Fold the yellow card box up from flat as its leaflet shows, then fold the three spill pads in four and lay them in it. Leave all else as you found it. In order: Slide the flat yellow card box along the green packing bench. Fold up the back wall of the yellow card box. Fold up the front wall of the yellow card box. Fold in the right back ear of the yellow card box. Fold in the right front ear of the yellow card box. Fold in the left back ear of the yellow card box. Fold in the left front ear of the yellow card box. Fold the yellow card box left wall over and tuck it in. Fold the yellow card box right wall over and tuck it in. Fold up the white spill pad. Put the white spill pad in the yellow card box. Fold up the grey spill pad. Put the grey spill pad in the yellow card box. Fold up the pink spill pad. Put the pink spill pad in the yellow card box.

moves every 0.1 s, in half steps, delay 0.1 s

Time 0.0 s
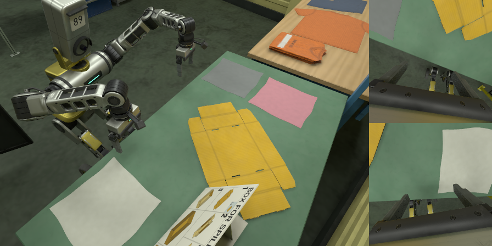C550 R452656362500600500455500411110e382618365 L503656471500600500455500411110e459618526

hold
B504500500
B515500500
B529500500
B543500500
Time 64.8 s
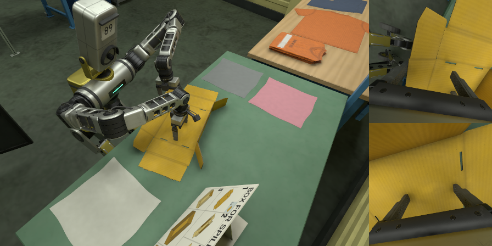C550 R498700408501600500462500407109e443635362 L485692456514599495593486465105e488621528

L520482492
L515490493
hold
hold
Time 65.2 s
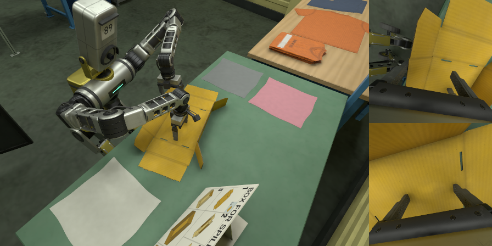C550 R498700408501600500462500407109e443635362 L487689455513599495593486465105e487620528

hold
L510494495499500497487
L513490494499500497471
L513488494500498500500
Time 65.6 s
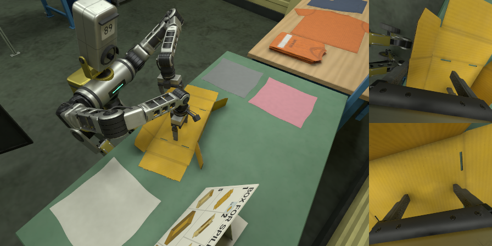C550 R498700408501600500462500407109e443635362 L487688455513599495593486465088e487620528

L515490493499498502484
L513490494501500504500
L515492493502500507487
L515492493504500508500
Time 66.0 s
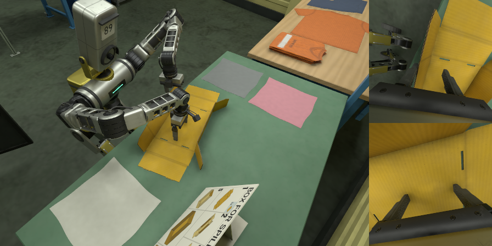C550 R498700408501600500463500407109e443635362 L489686454511599496593489465049e487620528

L517492493504498508496
L522492491503498510500
L529494489501500509500
L534498489501500504500
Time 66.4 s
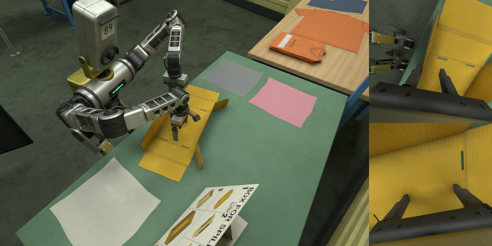C550 R498700408501600500463500407109e443635362 L493685453504600499594496465045e489620525

L534504487
L534510489
L534514489
L531516490e505500485
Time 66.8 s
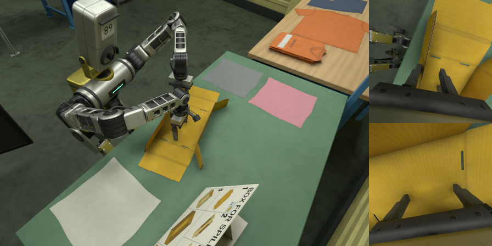C550 R498700408501600500463500407109e443635362 L499685451502600499594497465045e491622523

L527518490
L522520493
L519520494
L514516496
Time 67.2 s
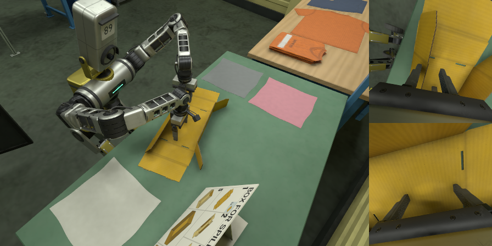C550 R498700408501600500463500407109e443635362 L503688449502600499594497465044e493622521

L510512497
L507508498
hold
hold
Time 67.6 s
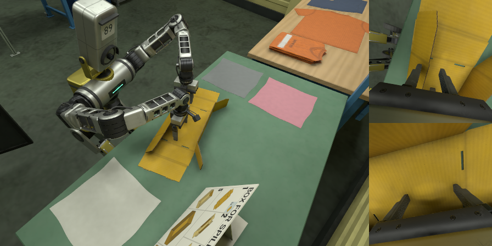C550 R498700408501600500463500407109e443635362 L504689449503600499594497465044e493623520

L495494502
L483486507
L473480510
L466480511
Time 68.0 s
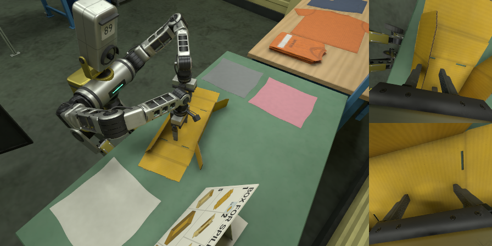C550 R498700408501600500463500407109e443635362 L502687450503600499594497465044e493623521

L464484513
L461488514500500500510
L461494514502500505500
L462498512504500508516e492494510
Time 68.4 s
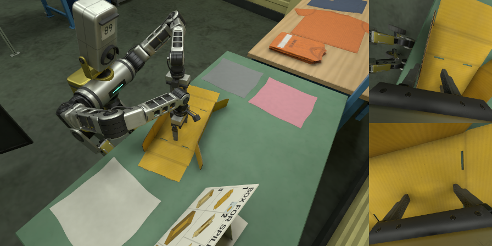C550 R498700408501600500463500407109e443635362 L493684453503600499594497465054e490621524

L469496510e491492507
L478492507e490494509
L490494505e494496506
hold
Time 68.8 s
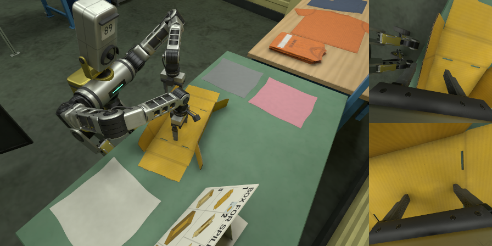C550 R498700408501600500463500407109e443635362 L487683455500600500594500465069e488620526

hold
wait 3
L505502498
hold
hold
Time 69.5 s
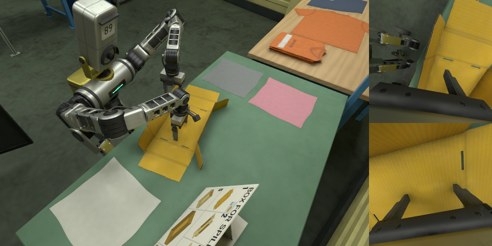C550 R498700408501600500463500407109e443635362 L487683455500600500594500465069e488620526

hold
R497508501
R498486499
R499456496499500502500
R501434490500506500497 L500496500500500500507
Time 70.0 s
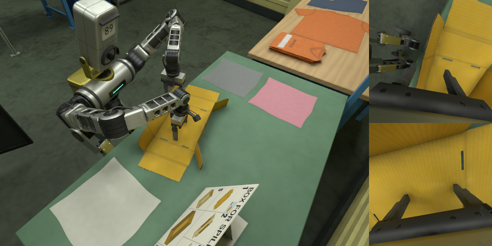C550 R498699408500600500463500407109e443635362 L488683455500600501594500465069e488620526

R502442484500516500500 L505484498
R498458476500524500492 L510470495498500499510
R495466471500528500500 L521474488
R492470468500530500492 L531486483500500500507
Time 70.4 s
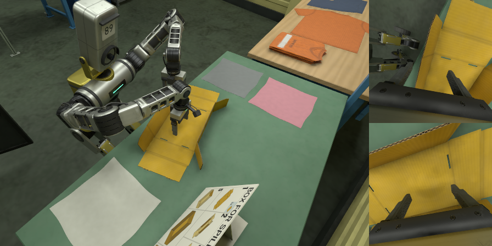C550 R498687405500600500454500411100e440630362 L489679454500600500594500465086e488619526

R493476466500530500500 L538496477
R493480466499530502493e481484489 L536500477500500500506
R497482467499530502500e484484492 L536502477
R501484468500530500494 L536504477500500500505
